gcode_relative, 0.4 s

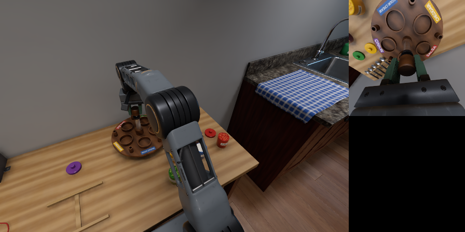R 593 27 201, -1 1 -100, 33 95 0, 35. Base. Camera 15 128 660, 67 -34 -66, -46 -89 0

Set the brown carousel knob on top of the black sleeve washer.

G91 G1 X0.6 Y0.2 Z-10.3 A0.0 B0.0 C0.0 S25.8
